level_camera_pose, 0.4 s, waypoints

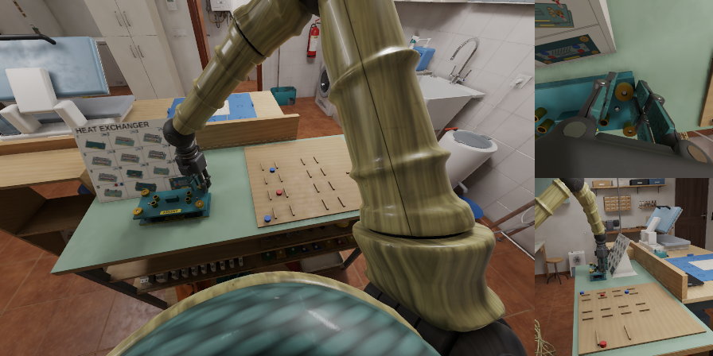R -259 514 467, 1 100 0, 96 -1 -27, 33. Base. Head -19 46. Camera 598, 0 71 70, 100 0 0
R435629367501600500596499473033 B500500500 E500500

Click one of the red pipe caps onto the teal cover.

R440621367501600500596499473033
